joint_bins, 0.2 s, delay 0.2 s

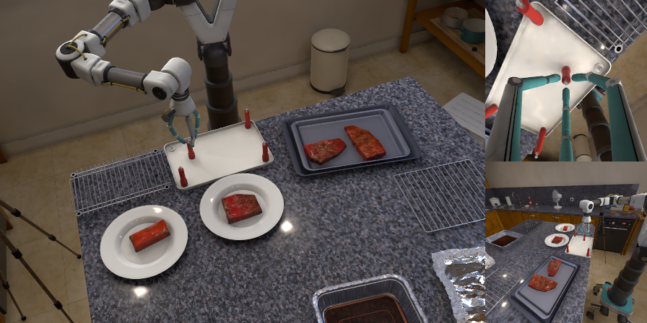R joints 79 48 -83 105 -98 91 41, 466 -152 80, 0 0 -100, -96 -28 0, 25, tips 0 -19 199, 17 10 199, -16 9 199. Torso joints 450. Base. Camera 1707 -80 1258, -68 6 -73, 16 98 -7

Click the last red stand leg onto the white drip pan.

131 128 124 128 129 126 128 28 128 128 128 126 127 127 132 126 127 128 128 128 128
